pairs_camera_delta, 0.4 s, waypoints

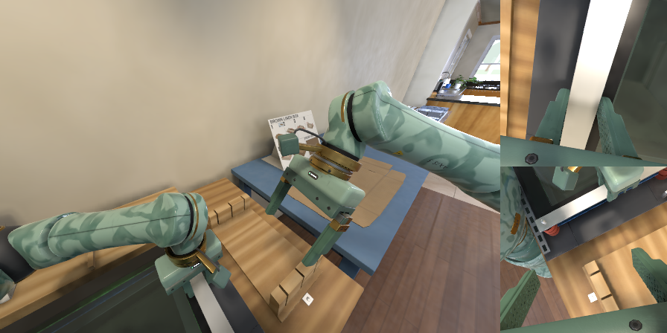R 67 110 290, -43 86 27, -42 -46 78, 100. L -114 260 371, 0 86 51, -77 32 -55, 31. Base. Head 0 30. Camera 535, 0 -87 -50

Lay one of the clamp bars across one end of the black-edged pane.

R: position x=+0 y=+0 z=+0 | L: position x=+0 y=+1 z=+0 grip=+16 | base forward=+0 left=+0 turn_left=+0.0
